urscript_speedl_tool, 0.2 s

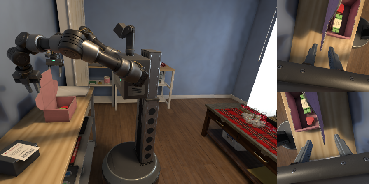R -612 325 1110, 5 94 -33, -99 0 -15, 58. L -561 323 785, -5 94 34, 99 0 15, 30. Base. Camera 569, 2 36 93, 100 -5 0

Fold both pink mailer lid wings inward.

speedl(in_tool([0.002, -0.003, 0.082, 0.00, 0.00, 0.00]), a=5) # right
rq_move(185) # right
speedl(in_tool([0.004, -0.001, 0.082, 0.00, 0.00, 0.00]), a=5) # left
rq_move(186) # left
set_base([0.000, 0.000, 0.00])
